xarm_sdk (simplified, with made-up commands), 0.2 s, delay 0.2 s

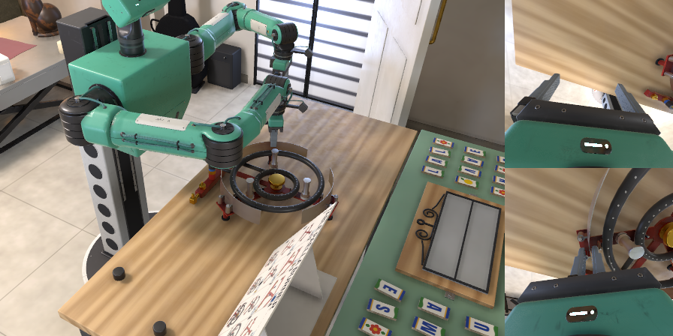R 438 213 101, 1 0 -100, 52 -86 1, 13. L 343 458 172, 0 0 -100, 18 -98 0, 110. Base. Camera 968 -973 1006, -36 70 -62, 88 48 3
right.set_servo_cartesian([437.6, 212.9, 100.7, 179.4, -0.5, 31.2])
right.set_gripper_position(101)
left.set_servo_cartesian([343.5, 457.5, 172.5, 179.9, 0.1, 10.6])
left.set_gripper_position(850)
base.move(0.0, 0.0, 0.0)

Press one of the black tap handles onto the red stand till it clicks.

right.set_servo_cartesian([438.1, 204.1, 135.4, 179.4, -0.3, 30.5])
left.set_servo_cartesian([343.5, 457.6, 172.4, 179.9, 0.1, 10.6])
base.move(-0.1, 0.1, 0.0)
